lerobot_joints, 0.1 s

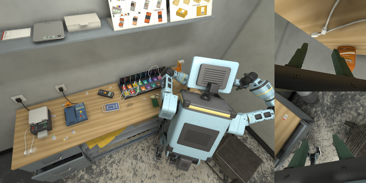R joints 155 70 -96 119 104 -98 51, 434 -336 1106, 26 1 -97, -1 -100 -2, 56. L joints 125 12 -117 92 40 -60 -80, 647 13 877, 75 -7 -65, 8 100 -2, 55. Torso joints 388. Base. Camera -588 398 2036, 61 10 -78, 24 -97 6
{"right_j1.pos": 154.7, "right_j2.pos": 69.6, "right_j3.pos": -96.4, "right_j4.pos": 119.3, "right_j5.pos": 103.9, "right_j6.pos": -97.7, "right_j7.pos": 51.1, "right_grip.pos": 51, "left_j1.pos": 124.8, "left_j2.pos": 11.6, "left_j3.pos": -116.9, "left_j4.pos": 91.5, "left_j5.pos": 40.4, "left_j6.pos": -60.0, "left_j7.pos": -79.6, "left_grip.pos": 50, "t1.pos": 388.4, "forward.pos": 0.0, "left.pos": 0.0, "turn_left.pos": 0.0}

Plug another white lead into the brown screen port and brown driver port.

{"right_j1.pos": 154.7, "right_j2.pos": 69.6, "right_j3.pos": -96.4, "right_j4.pos": 119.3, "right_j5.pos": 103.9, "right_j6.pos": -97.7, "right_j7.pos": 51.1, "right_grip.pos": 51, "left_j1.pos": 123.0, "left_j2.pos": 11.0, "left_j3.pos": -117.9, "left_j4.pos": 90.5, "left_j5.pos": 38.1, "left_j6.pos": -60.0, "left_j7.pos": -78.9, "left_grip.pos": 53, "t1.pos": 388.4, "forward.pos": 0.0, "left.pos": 0.0, "turn_left.pos": 0.0}
